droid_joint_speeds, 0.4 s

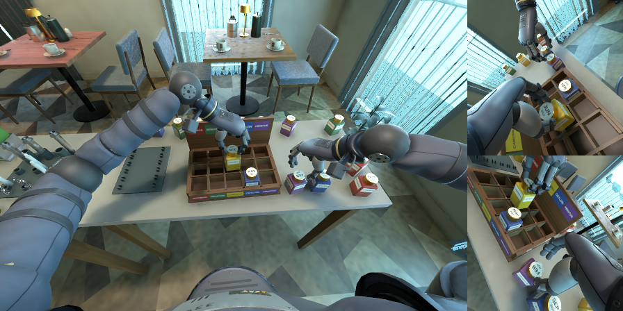R joints 63 81 -69 137 -115 55 -151, 409 -238 117, 0 0 -100, 85 52 0, 43, tips 15 18 125, 24 75 126, 7 76 126, -10 40 66, -22 40 59. L joints 65 20 -58 95 85 -80 -28, 483 -33 145, -1 0 -100, 7 100 0, 29, tips 15 -24 124, 24 -68 125, 6 -69 126, -10 -43 55, -22 -42 51. Torso joints 666. Base. Head -5 51. Camera 127 -7 552, 63 -5 -78, -9 -100 0

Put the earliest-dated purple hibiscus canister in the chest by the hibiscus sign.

[-0.05, -0.01, -0.03, -0.01, -0.07, -0.04, 0.01, 0.55, 0.000, 0.000, 0.000, 0.000, 0.000, 0.000, 0.000, 0.000, 0.000, 0.000, 0.000, 0.000, 0.000, 0.000, 0.000, -0.02, 0.01, 0.01, -0.01, 0.02, 0.01, -0.10, 0.85, 0.000, 0.000, 0.000, 0.000, 0.000, 0.000, 0.000, 0.000, 0.000, 0.000, 0.000, 0.000, 0.000, 0.000, 0.000, 0.000, 0.000, 0.000, 0.000, 0.00, 0.00]
